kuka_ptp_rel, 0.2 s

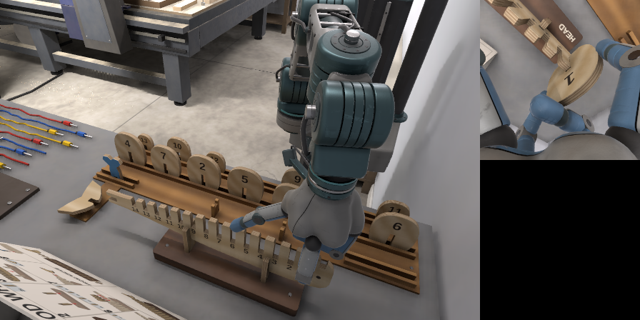R joints 28 -50 34 68 -1 78 -72, 639 101 150, 0 1 -100, -10 100 1, 83, tips 0 -126 136, 73 0 157, 0 -23 98, -30 0 159. Torso joints 584. Base. Camera 950 130 578, -69 -35 -63, -47 88 3

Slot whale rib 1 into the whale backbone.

PTP_REL {A1 0.76, A2 -0.87, A3 0.96, A4 1.97, A5 0.16, A6 -2.93, A7 -0.05}
